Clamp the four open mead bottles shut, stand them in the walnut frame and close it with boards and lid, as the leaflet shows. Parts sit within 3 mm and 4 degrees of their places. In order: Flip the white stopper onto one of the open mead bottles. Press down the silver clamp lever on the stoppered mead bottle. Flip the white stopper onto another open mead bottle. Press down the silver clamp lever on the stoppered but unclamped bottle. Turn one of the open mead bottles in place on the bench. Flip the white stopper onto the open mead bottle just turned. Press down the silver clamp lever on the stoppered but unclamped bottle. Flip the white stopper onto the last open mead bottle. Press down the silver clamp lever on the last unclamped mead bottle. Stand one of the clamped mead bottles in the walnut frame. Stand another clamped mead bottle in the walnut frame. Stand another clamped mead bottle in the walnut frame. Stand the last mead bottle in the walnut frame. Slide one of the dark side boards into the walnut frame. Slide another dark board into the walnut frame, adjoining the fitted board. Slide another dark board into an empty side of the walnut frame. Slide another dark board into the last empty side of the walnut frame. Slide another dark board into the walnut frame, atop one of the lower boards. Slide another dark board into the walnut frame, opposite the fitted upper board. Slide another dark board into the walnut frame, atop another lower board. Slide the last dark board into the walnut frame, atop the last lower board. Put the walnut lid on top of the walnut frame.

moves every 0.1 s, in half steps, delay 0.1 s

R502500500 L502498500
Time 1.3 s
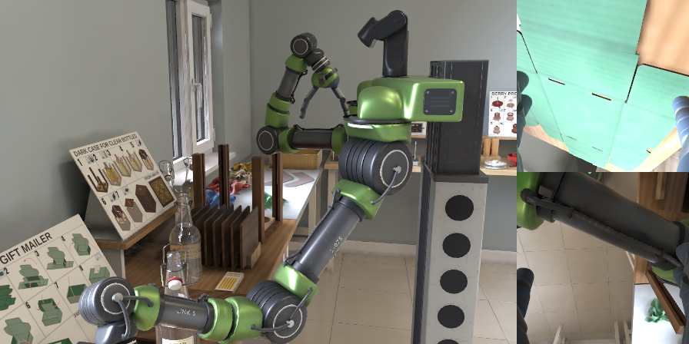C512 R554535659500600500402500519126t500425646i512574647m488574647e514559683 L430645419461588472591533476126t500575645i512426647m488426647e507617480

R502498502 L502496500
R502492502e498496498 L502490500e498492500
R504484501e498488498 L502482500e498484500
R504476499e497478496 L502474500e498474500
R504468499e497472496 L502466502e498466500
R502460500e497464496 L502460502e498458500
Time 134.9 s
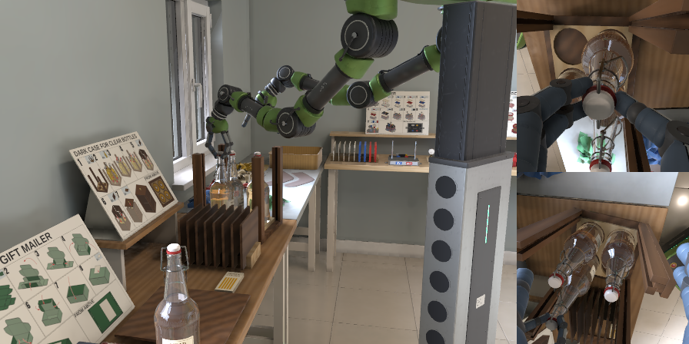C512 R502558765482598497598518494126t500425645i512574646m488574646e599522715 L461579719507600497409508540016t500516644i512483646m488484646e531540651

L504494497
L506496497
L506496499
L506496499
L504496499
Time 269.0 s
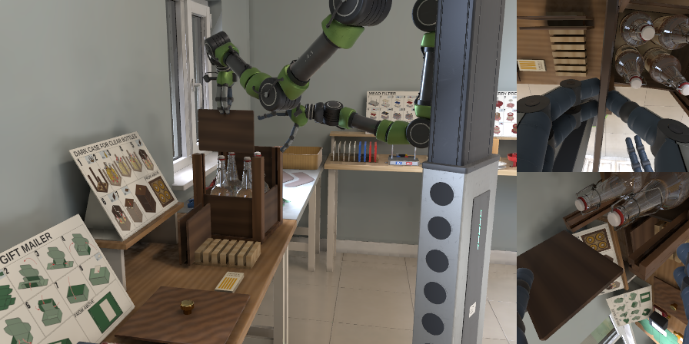C512 R512557708418556493556578471126t500425645i512574646m488574646e638550656 L470535700497600491533509594002t500510645i512491646m488491646e517516629

hold
hold
hold
L502498500
hold
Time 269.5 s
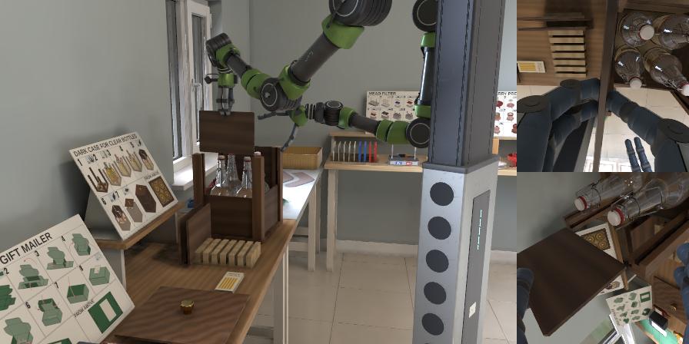C512 R512557708418556493556578471126t500425645i512574646m488574646e638550656 L470536700497600491533509594002t500510645i512491646m488491646e517516629

hold
L504498497500502500500
L504500497
hold
L506502497
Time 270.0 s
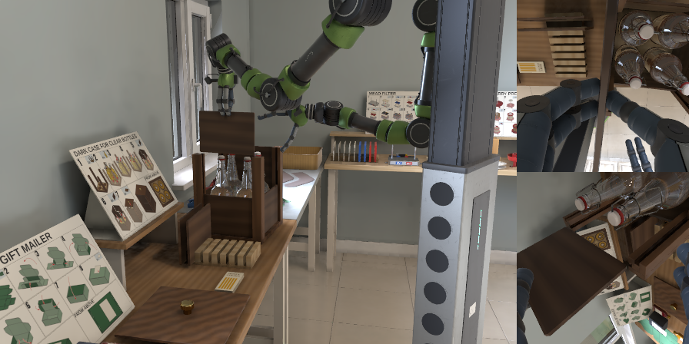C512 R512557708418556493556578471126t500425645i512574646m488574646e638550656 L470536700497600491534509594002t500510645i512491646m488491646e517516629

hold
L506502497
L504502497
L502506498
L502508498
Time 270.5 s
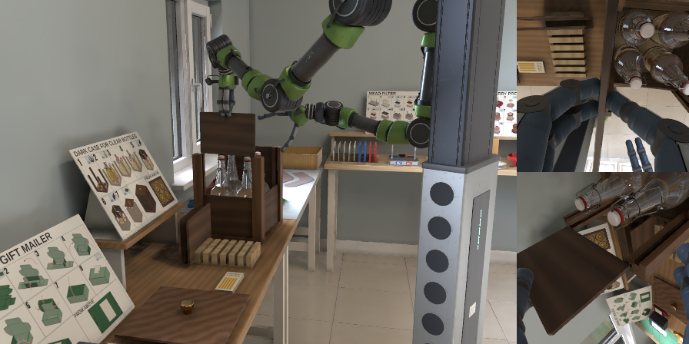C512 R512557708418556493556578471126t500425645i512574646m488574646e638550656 L470537700497600491534509594002t500510645i512491646m488491646e517517629

L502510498
L502512498
L502510498
L502506498
hold
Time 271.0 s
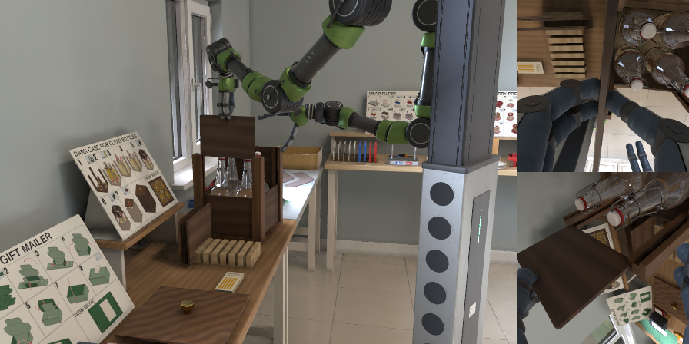C512 R512557708418556493556578471126t500425645i512574646m488574646e638550656 L470540700497600491534509594002t500510645i512491646m488491646e518518628

hold
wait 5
L501516496
L501536496
L499556496
L500564498t500474486i500525485
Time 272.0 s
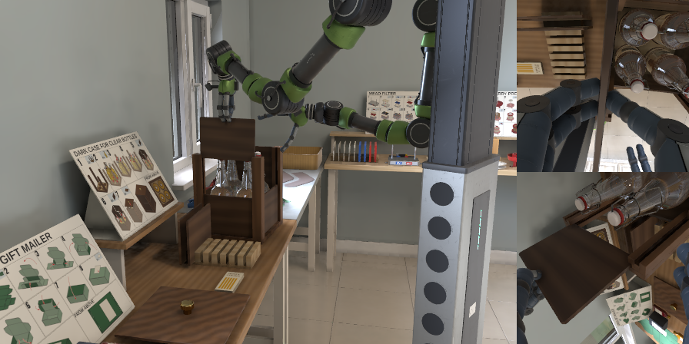C512 R512557708418556493556578471126t500425645i512574646m488574646e638550656 L470544699497600491534509594002t500510645i512491646m488491646e519520627

L499576496
L501586496
L502596498
L502602498
L502590498
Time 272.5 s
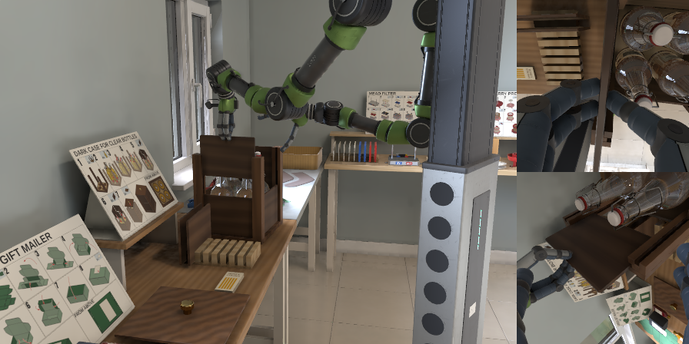C512 R512557708418556493556578471126t500425645i512574646m488574646e638550656 L470561699497600491534509594002t500510645i512491646m488491646e521523624

L502570498
L502548498
L502532498
L502516498
hold
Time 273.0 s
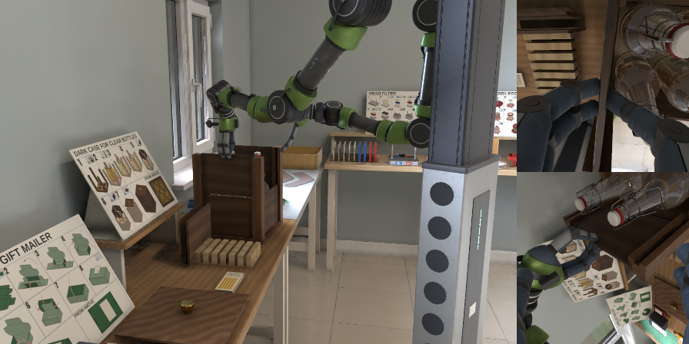C512 R512557708418556493556578471126t500425645i512574646m488574646e638550656 L470577699497600491534509594002t500510645i512491646m488491646e522525622

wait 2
L502502498t500480490i500519489m500519490
Lt500493497i500507497m500507497
Lt500501500i500499500m500499500
Lt500502500i500498500m500498500
Lt500503500i500497500m500497500
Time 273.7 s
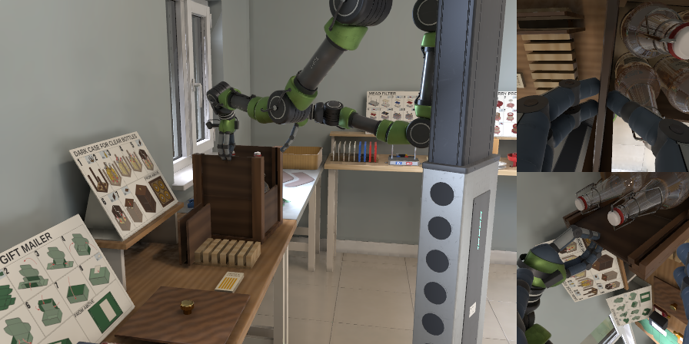C512 R512557708418556493556578471126t500425645i512574646m488574646e638550656 L470577699497600491534509594006t500512645i512489646m488489647e522526622

Lt500504500i500496500m500496500
Lt500505500i500496500m500495500
Lt500503500
Lm500498500
hold
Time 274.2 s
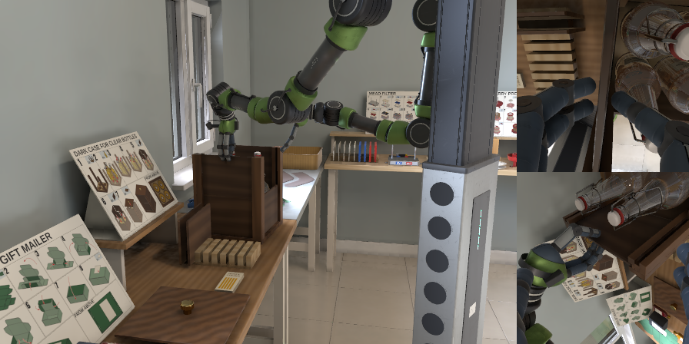C512 R512557708418556493556578471126t500425645i512574646m488574646e638550656 L470578699497600491534509594016t500517645i512485646m488484647e522526622

L502494500
L502478500
L502462498500502502500
L501452494499514508500
L502456489499530514500
L501466486496546521500
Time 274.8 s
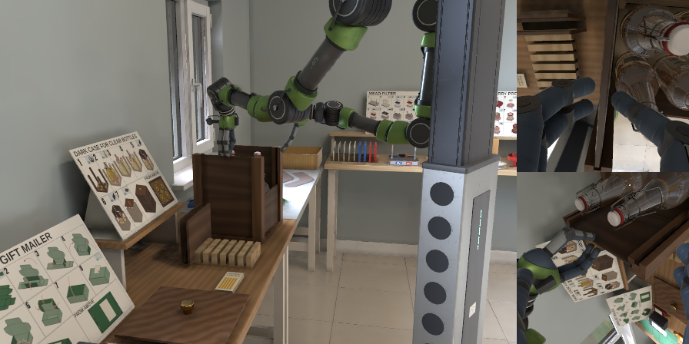C512 R512557708418556493556578471126t500425645i512574646m488574646e638550656 L469571699494599491538510592016t500517645i512484646m488484647e523526622

L500476480496556525500
L500486476495562527500
L497492474495564529500
L497496474495564529500
L495500472495564527500
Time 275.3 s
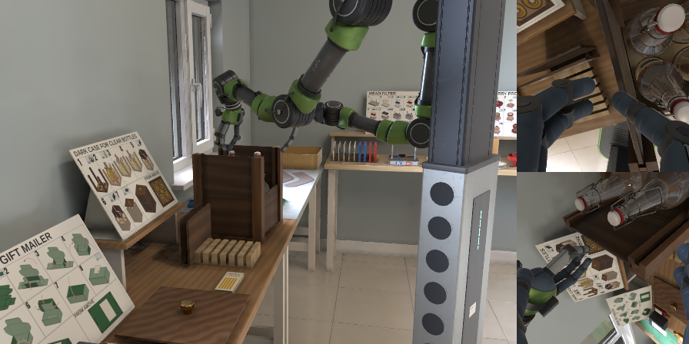C512 R512557708418556493556578471126t500425645i512574646m488574646e638550656 L468567695473596495567522571016t500517645i512484646m488484647e526529620

L495502470493564528500
L492506469493564528500
L492512469493564528500
L493514471492566526500
L493518471492566526500
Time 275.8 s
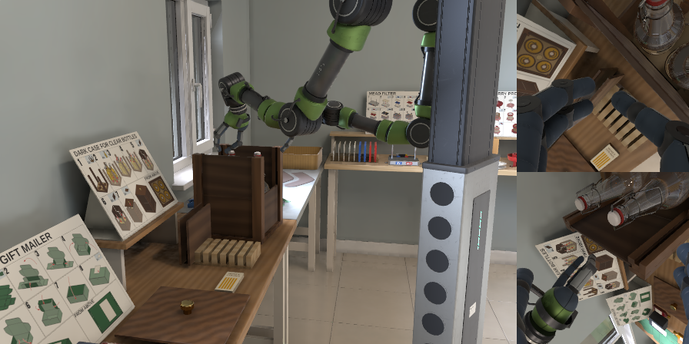C512 R512557708418556493556578471126t500425645i512574646m488574646e638550656 L466569689453587512586543526016t500517645i512484646m488484647e532536613

L492520469492566526500
L490520469492564524500
L490520469490564524500
L488522470490564522500
L488522470490566522500
